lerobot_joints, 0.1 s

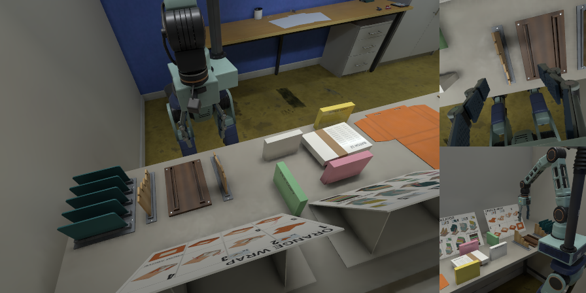R joints 15 15 4 117 -1 49 -8, 428 -82 241, -1 0 -100, -4 -100 0, 86. Torso joints 414. Base. Camera 842 -151 638, -66 17 -73, 34 94 -8
{"j1.pos": 15.0, "j2.pos": 14.7, "j3.pos": 4.0, "j4.pos": 117.0, "j5.pos": -1.5, "j6.pos": 48.7, "j7.pos": -8.0, "grip.pos": 62, "t1.pos": 414.4, "forward.pos": 0.0, "left.pos": 0.0, "turn_left.pos": 0.0}

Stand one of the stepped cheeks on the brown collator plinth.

{"j1.pos": 12.7, "j2.pos": 19.7, "j3.pos": 4.0, "j4.pos": 119.3, "j5.pos": -2.0, "j6.pos": 41.0, "j7.pos": -3.7, "grip.pos": 33, "t1.pos": 414.4, "forward.pos": -0.2, "left.pos": 0.0, "turn_left.pos": 0.0}
